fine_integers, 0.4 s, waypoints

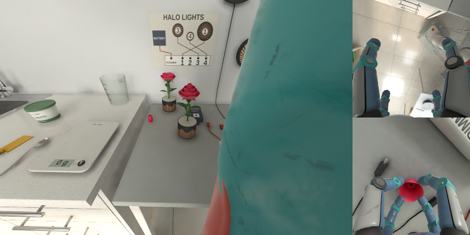R -57 -619 882, -1 0 -100, 93 38 -1, 38, tips 0 -26 123, 26 0 123, 0 26 123, -26 0 123. L 412 214 1366, 0 0 -100, 0 -100 0, 126, tips 0 73 123, 73 0 123, 0 -73 123, -73 0 123. Base. Head -59 34. Camera 120 -76 1221, 42 -71 -56, -86 -51 0
-5712,-61873,88233,-17500,-25990,148,3807,0,-2568,12286,2553,0,12308,0,2579,12311,-2625,0,12268,41155,21392,136625,31415,-2,-25,12610,0,7273,12312,7280,0,12308,0,-7277,12309,-7280,0,12308,0,0,0,-10381,6002

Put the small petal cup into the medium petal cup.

-3224,-61850,94340,-17000,-26374,48,3394,0,-2416,12222,2317,0,12227,0,2318,12231,-2391,0,12187,41166,21400,136624,31415,-4,-25,12610,0,7273,12312,7280,0,12308,0,-7277,12309,-7280,0,12308,-1,-4,-2,-10375,6001
